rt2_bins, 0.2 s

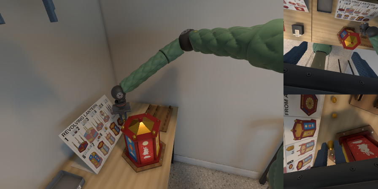R 775 -395 155, 0 0 -100, -84 -54 0, 17. L 737 -65 747, 0 0 -100, 0 -100 0, 110. Base. Camera 350 162 710, 39 -79 -48, -92 -39 -9

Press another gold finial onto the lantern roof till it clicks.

0 117 133 164 128 127 145 255 128 128 128 128 128 128 0 128 128 128
